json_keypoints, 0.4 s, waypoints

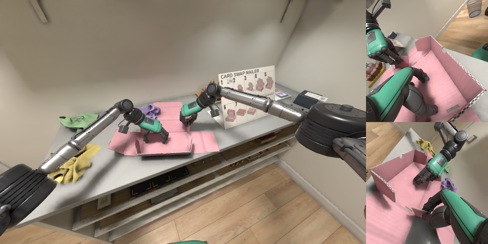R 613 -86 67, 17 0 -99, 6 100 1, 0, tips 13 40 124, 22 50 124, 6 52 126, -10 43 56, -22 42 51. L 555 80 18, 1 3 -100, 1 100 3, 68, tips 15 -5 125, 24 -87 125, 6 -89 125, -10 -40 66, -21 -39 59. Base. Head -6 33. Camera 146 -8 490, 75 -9 -66, -10 -99 1
{"right": {"points": [592.9, -85.8, 184.9, 612.4, -96.4, 66.6, 613.7, -76.4, 66.7], "thumb": [13.2, 39.6, 123.7], "index": [22.3, 50.4, 124.3], "middle": [5.7, 52.4, 125.6], "ring": [-9.9, 42.8, 55.6], "little": [-22.1, 42.1, 50.8]}, "left": {"points": [553.7, 77.1, 138.1, 555.2, 124.2, 19.4, 554.6, 36.7, 17.0], "thumb": [15.0, -5.0, 124.6], "index": [24.1, -86.6, 125.3], "middle": [6.0, -88.6, 124.9], "ring": [-10.2, -40.4, 66.2], "little": [-21.2, -39.1, 59.1]}, "base": [0.0, 0.0, 0.000], "head": [-0.102, 0.579]}

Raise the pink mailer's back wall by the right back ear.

{"right": {"points": [595.7, -86.5, 183.4, 615.8, -97.8, 65.2, 617.1, -76.8, 65.2], "thumb": [12.9, 36.8, 124.1], "index": [22.5, 52.9, 125.2], "middle": [5.6, 54.9, 125.9], "ring": [-10.0, 43.0, 55.2], "little": [-21.8, 42.2, 51.0]}, "left": {"points": [554.3, 72.6, 121.0, 555.0, 128.3, 4.8, 554.8, 34.3, -2.0], "thumb": [15.1, -5.1, 124.7], "index": [22.1, -96.6, 125.2], "middle": [6.3, -92.3, 125.8], "ring": [-10.3, -39.7, 65.7], "little": [-20.9, -39.0, 59.1]}, "base": [0.1, -0.1, 0.000], "head": [-0.099, 0.579]}
